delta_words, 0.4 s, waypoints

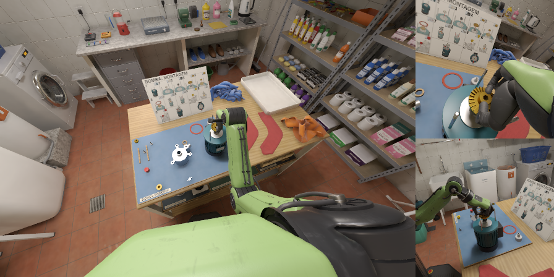R 47 570 443, -17 99 0, -1 0 100, 8, tips 18 30 106, 18 63 108, 6 44 63, -10 43 56. Base. Head -8 57. Camera 798, 0 84 55, 100 0 0

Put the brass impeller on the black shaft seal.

R right 1 down 8 tipaway 0 close 8t500504498i501494497m500500500r500500500 B500500500 E500500
